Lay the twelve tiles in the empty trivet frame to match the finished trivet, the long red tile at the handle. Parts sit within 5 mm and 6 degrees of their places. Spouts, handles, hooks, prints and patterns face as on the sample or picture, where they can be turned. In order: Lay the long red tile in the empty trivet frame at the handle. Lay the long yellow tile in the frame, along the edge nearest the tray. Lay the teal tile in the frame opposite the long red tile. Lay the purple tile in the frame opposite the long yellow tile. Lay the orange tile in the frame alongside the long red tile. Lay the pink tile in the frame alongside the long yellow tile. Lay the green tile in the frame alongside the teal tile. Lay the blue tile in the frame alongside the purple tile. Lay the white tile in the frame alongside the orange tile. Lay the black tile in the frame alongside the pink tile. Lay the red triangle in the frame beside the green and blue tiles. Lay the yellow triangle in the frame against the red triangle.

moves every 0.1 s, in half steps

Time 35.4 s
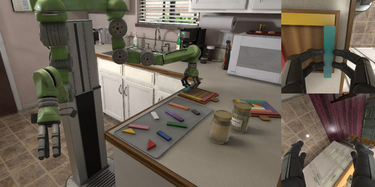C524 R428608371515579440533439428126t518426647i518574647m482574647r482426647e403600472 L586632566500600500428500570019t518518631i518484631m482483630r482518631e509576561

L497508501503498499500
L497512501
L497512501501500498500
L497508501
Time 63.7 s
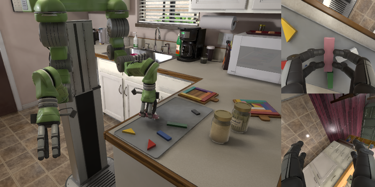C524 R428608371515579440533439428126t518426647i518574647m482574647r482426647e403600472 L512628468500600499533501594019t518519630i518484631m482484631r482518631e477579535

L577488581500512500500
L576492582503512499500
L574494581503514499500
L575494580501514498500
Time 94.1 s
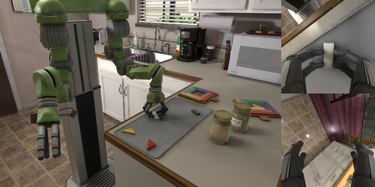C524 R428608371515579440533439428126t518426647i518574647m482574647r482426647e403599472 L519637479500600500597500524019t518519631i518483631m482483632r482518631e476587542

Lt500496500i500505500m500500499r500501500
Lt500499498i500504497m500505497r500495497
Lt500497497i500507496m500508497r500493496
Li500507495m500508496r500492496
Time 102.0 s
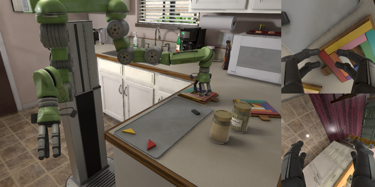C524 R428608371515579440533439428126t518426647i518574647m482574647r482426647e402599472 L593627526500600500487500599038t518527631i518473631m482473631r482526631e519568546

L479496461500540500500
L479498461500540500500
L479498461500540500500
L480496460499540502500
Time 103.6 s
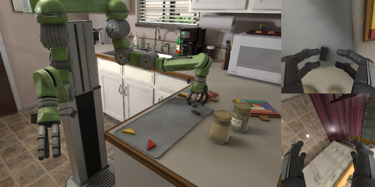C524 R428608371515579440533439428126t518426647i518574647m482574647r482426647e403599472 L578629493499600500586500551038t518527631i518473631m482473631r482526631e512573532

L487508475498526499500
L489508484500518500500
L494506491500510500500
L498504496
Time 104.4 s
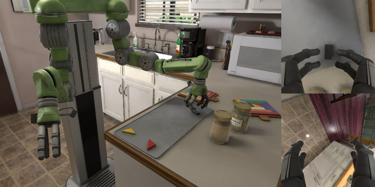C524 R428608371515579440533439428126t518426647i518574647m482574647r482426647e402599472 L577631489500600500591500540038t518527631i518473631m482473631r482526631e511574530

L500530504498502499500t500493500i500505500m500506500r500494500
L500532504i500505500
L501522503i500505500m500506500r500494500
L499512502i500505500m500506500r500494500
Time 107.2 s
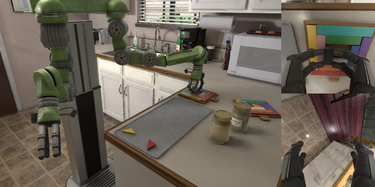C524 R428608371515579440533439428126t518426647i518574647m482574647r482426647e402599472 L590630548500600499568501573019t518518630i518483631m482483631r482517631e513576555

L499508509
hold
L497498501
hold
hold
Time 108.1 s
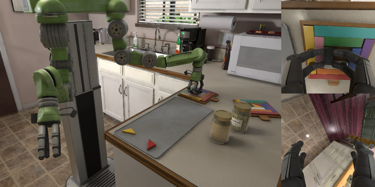C524 R428608371515579440533439428126t518426647i518574647m482574647r482426647e403599472 L590634548500600499568500573019t518518630i518483631m482483631r482517631e513578555

L497508501
L497504501
L497504501
L497504501
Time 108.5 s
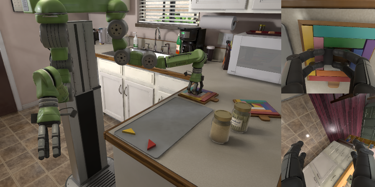C524 R428608371515579440533439428126t518426647i518574647m482574647r482426647e403599472 L590635548500600499568500573019t518518630i518483631m482483631r482517631e513579555

hold
L497500501
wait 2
L497500501t500495498i500509496m500509496r500489495
L498502499t500498500i500503499m500503499r500496499
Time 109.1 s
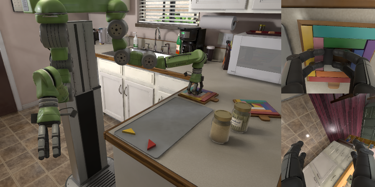C524 R428608371515579440533439428126t518426647i518574647m482574647r482426647e403599472 L590636548500600499568500573019t518518631i518483631m482483631r482517631e513579555

Lt500501500i500499500m500499500r500501500
L497498501t500502500
L497490501t500503500i500497500m500497500r500503500
L497482498t500503500i500496500m500497500r500503500
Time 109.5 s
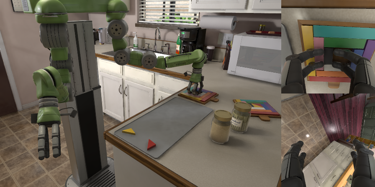C524 R428608371515579440533439428126t518426647i518574647m482574647r482426647e403599472 L590635548500600499568500573023t518520631i518482631m482481631r482519632e513579555

L485478482500504500500t500507500i500492500m500493500r500508500
L472476462500508500500i500492500m500493500r500508499
L459476437500514500500
L447480418500518500500
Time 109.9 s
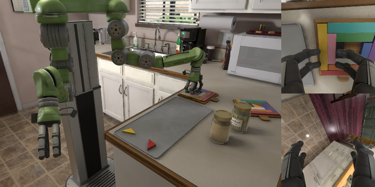C524 R428608371515579440533439428126t518426647i518574647m482574647r482426647e403599472 L584630538501600499574500568037t518526631i518474631m482474631r482526631e509578552

L441486409502520501500r500501500
L442488408500520500500
L442492408499520502500
L442494408499520502500
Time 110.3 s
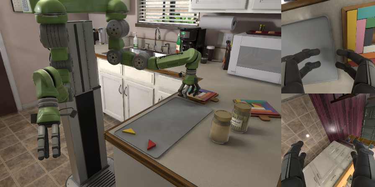C524 R428608371515579440533439428126t518426647i518574647m482574647r482426647e403599472 L572628519501600500583499556038t518527631i518473631m482474631r482527631e501578546

L442494408499518502500
L443494410499518502500
L441496409499520502500
L442496408499520502500
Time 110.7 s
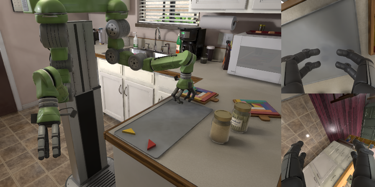C524 R428608371515579440533439428126t518426647i518574647m482574647r482426647e403599472 L559627499500600500590500544038t518527631i518473631m482474631r482527631e495577541

L442496408499520502500
L444498409497520501500
L443500410497520501500
L443498410500518500500
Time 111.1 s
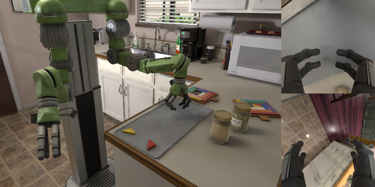C524 R428608371515579440533439428126t518426647i518574647m482574647r482426647e403599472 L548627480500600500595500531038t518527631i518473631m482474631r482527631e492576534

L443498410500518500500
L443500410499520502500
Re501498498 L443500410497520501500e496500450
L444500409497520501500
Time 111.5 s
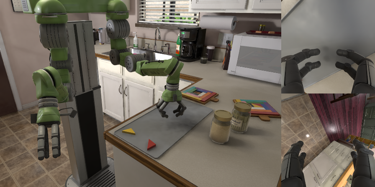C524 R428608371515579440533439428126t518426647i518574647m482574647r482426647e403599472 L535628460500600500599500517038t518527631i518473631m482474631r482527631e491575524

L443502410497520501500
L443502410498520499500
L443502410500520500500
L443502410499518502500
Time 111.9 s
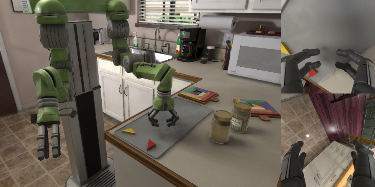C524 R428608371515579440533439428126t518426647i518574647m482574647r482426647e402599472 L523628441500600501600500503038t518527631i518473631m482474631r482527631e489572511

L443504410497518501500
L446506413498518499500
L452506426498516499500
L461506441497514501500
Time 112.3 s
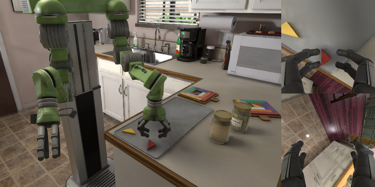C524 R428608371515579440533439428126t518426647i518574647m482574647r482426647e402599472 L512630423500600501600500490038t518527631i518473631m482474631r482527631e487566497

L476508462497510501500
L487506480
L494504494
hold
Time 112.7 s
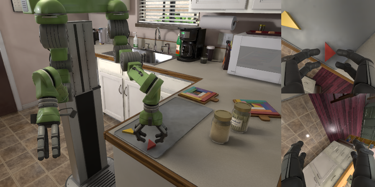C524 R428608371515579440533439428126t518426647i518574647m482574647r482426647e402599472 L510631419500600501599500487038t518527631i518473631m482474631r482527631e486564492

hold
hold
hold
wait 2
L501498506
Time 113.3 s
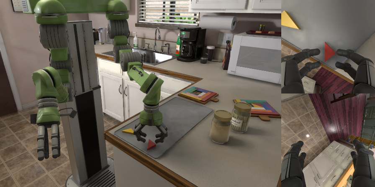C524 R428608371515579440533439428126t518426647i518574647m482574647r482426647e402599472 L510631419500600500599500487038t518527631i518473631m482474631r482527631e486565492

hold
hold
hold
L499516502t500494500i500505500m500506500r500495500
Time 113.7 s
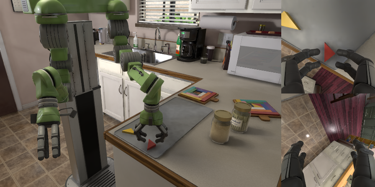C524 R428608371515579440533439428126t518426647i518574647m482574647r482426647e402599472 L510632419500600500599500487037t518526631i518473631m482474631r482527631e486565492

L497530501498502499500
L498530503i500505500r500495500
L501520503t500498500i500505500m500506500r500495500
L500512504i500505500m500506500r500495500
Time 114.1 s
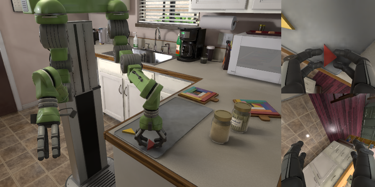C524 R428608371515579440533439428126t518426647i518574647m482574647r482426647e402599472 L510638418500600500599500486025t518521631i518480631m482481631r482520631e486567492

Lt500498500i500505500m500506500r500495500
Lt500497500i500505500m500506500r500495500
Lt500496500i500505500m500506500r500495500
Lt500496500i500505500m500506500r500495500
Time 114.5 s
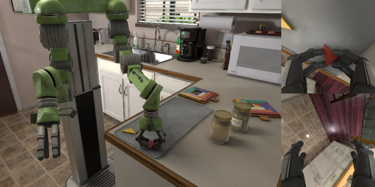C524 R428608371515579440533439428126t518426647i518574647m482574647r482426647e402599472 L510638419500600500599500487018t518518631i518484631m482487632r482516632e486567492

Lt500500499i500502499m500503498r500497499
Lt500497497i500506496m500507495r500493496
L501500503t500494496i500510494m500510493r500489493
Lt500493496m500511494r500488493
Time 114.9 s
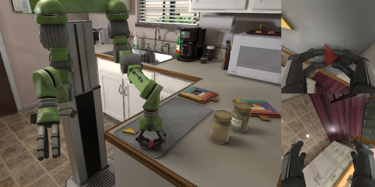C524 R428608371515579440533439428126t518426647i518574647m482574647r482426647e402599472 L510638418500600500599500487017t519518631i518485631m482487631r482516631e486567492

hold
hold
L500490504
L501482506500498500500
L508470517500494500500
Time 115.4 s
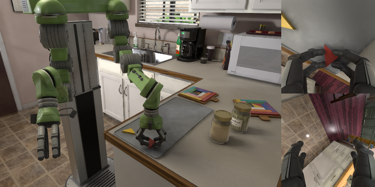C524 R428608371515579440533439428126t518426647i518574647m482574647r482426647e402599472 L510636419500600500599500488017t519518631i518485630m482487631r482516631e486567493

L518466535500490500500
L535468562500480500500
L549476584500472500500
L556482596502468501500
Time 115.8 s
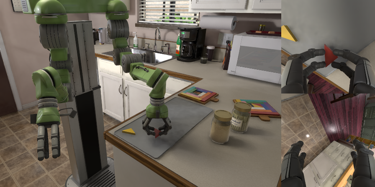C524 R428608371515579440533439428126t518426647i518574647m482574647r482426647e402599472 L518630432501600499600499503017t519518631i518485630m482487631r482516631e488569502

L559486598502468501500
L559488595502468501500
L558492597502468501500e513516560
L558492597500468500500e511516558
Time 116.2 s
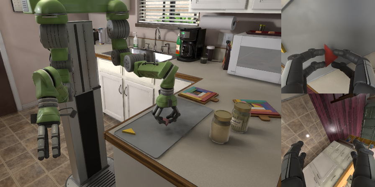C524 R428608371515579440533439428126t518426647i518574647m482574647r482426647e402599472 L530628452500600499597500526017t519518631i518485630m482487631r482516631e490573516

L558494597500466500500e510514556
L558494597502466501500
L559498598503468499500
L559498595501468498500
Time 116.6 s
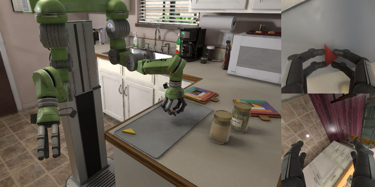C524 R428608371515579440533439428126t518426647i518574647m482574647r482426647e402599473 L543627471500600499588500548017t519518631i518485630m482487631r482516631e492575528

L559498595500468500500
L558498597502468501500
L556498596503468499500
L556498596503468499500r500488492
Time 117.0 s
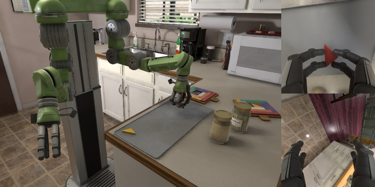C524 R428608371515579440533439428126t518426647i518574647m482574647r482426647e402599472 L555627491500600500574500567017t519518631i518485630m482487631r482516631e494575536

L557498594501468498500
L557500594501468498500
L556500596500468500500
L556500596500468500500
